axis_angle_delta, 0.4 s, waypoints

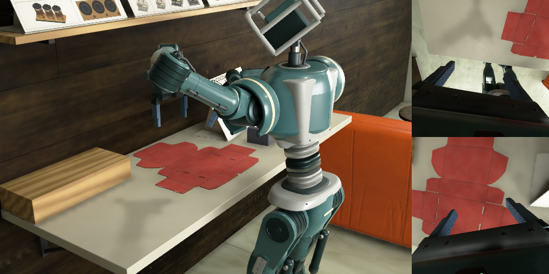R 536 -204 158, 34 24 -91, 46 -89 -6, 110. L 306 282 339, 0 0 -100, 0 -100 0, 110. Base. Camera -780 1362 830, 62 -71 -34, -76 -65 -1

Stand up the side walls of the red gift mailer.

right position: -5.7 -6.9 -5.0; rotation: -0.26 0.72 -0.64 28.1
left position: 0.0 0.0 0.0
base: 0.0 0.0 0.0
